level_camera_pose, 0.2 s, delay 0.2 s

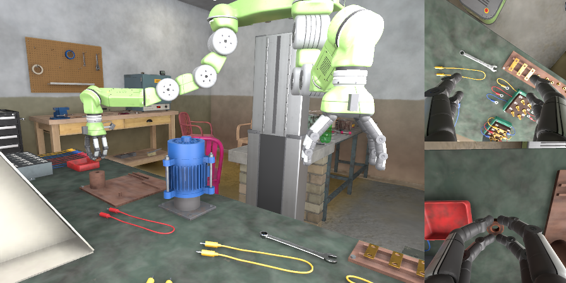R -493 283 1147, 0 100 1, 77 1 -64, 5, tips 19 -9 146, 18 11 146, -18 8 145, -18 -9 145. L 268 138 553, -1 100 0, 98 1 -18, 121, tips 19 69 147, 18 -68 147, -18 -68 147, -18 68 147. Base. Camera 356, 0 18 98, 100 -1 0
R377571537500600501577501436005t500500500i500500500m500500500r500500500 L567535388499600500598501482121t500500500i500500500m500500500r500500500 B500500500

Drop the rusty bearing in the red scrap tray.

R375572538501600500577499436000t499507496i500488495m500491496r500509496 L565533390500600500598500482121t500501500 B500412499
